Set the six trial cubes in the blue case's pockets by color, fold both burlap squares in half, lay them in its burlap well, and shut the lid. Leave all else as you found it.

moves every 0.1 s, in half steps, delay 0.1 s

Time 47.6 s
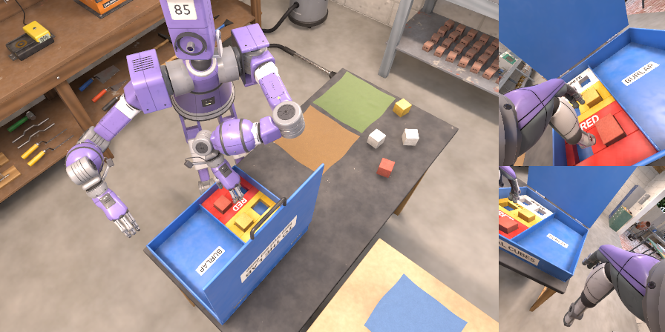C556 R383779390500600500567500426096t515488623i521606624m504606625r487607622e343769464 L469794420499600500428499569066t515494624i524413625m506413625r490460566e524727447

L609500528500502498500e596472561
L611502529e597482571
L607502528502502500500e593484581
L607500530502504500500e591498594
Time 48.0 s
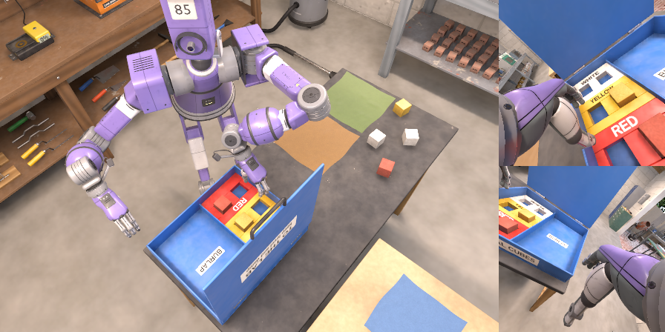C556 R383778390500600500567500426096t515488623i521606624m504606625r487607622e343769464 L493794425499600500429500570066t515494624i524413625m506413625r490460566e544721460

L606498532
L606500534500502498500
L606500536
L605500540500502500500e557500632
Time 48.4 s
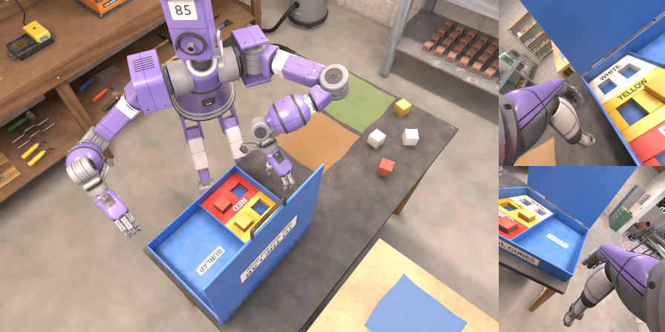C556 R383778390500600500567500426096t515488623i521606624m504606625r487607622e343769464 L515794432499600501430499572066t515494624i524413625m506413625r490460566e562721481

L603500544500502500500e544508638
L602500546500502500500e530514640
L602500550500502498500e519524646
L599502553500502498500
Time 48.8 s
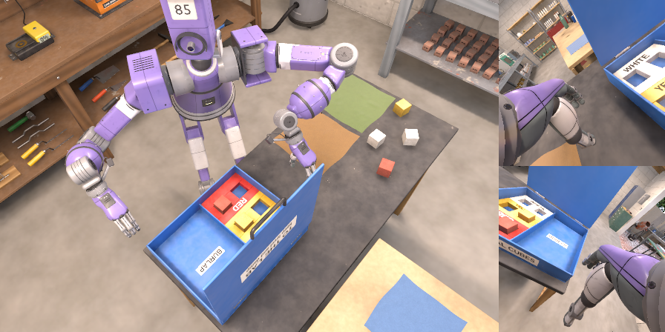C556 R383778390500600500567500426096t515488623i521606624m504606625r487607622e343769464 L537794440499600500432499573066t515494624i524413625m506413625r490460566e572723510

L597500555500502500500
L599500557500502500500
L598500561
L596500563500502498500
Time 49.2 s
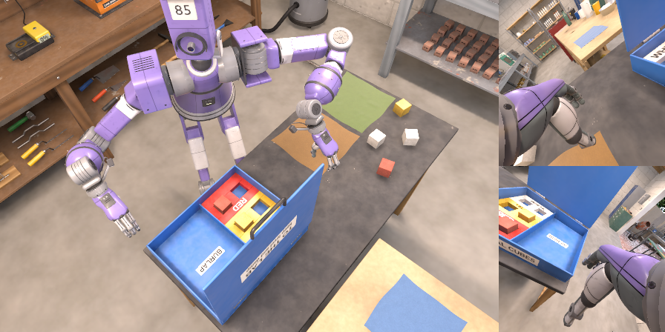C556 R383778390500600500567500426096t515488623i521606624m504606625r487607622e343769464 L557794451499600501433499574066t515494624i524413625m506413625r490460566e571729538

L592500562500504498500e458530591
L592500562500504500500
L594500562
L594500562500502500500
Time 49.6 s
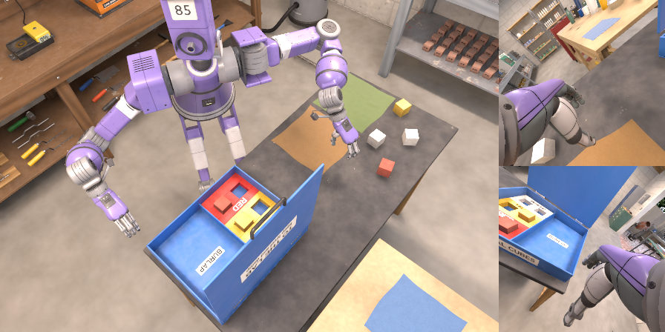C556 R383778390500600500567500426096t515488623i521606624m504606625r487607622e343769464 L577794464499600500435499576066t515494624i524413625m506413625r490460566e563735558

L594500562500504498500e475506535
L592500560e480506527
L594500562e485502520
L590502562500502500500e493502509
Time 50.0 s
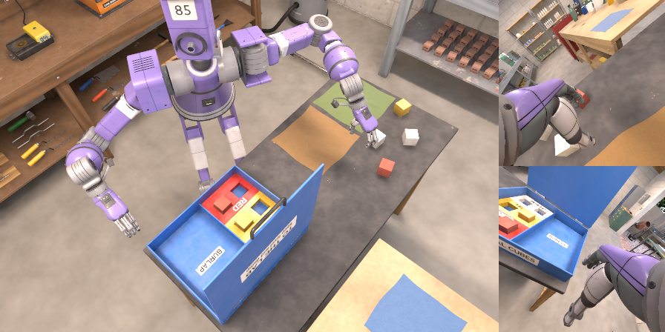C556 R383778390500600500567500426096t515488623i521606624m504606625r487607622e343769464 L597794477499600500436499577066t515494624i524413625m506413625r490460566e557736566

L584510559e497500504
L572520547500502498500e503502496
L548532531502502498500e505502493
L522538515e505502493
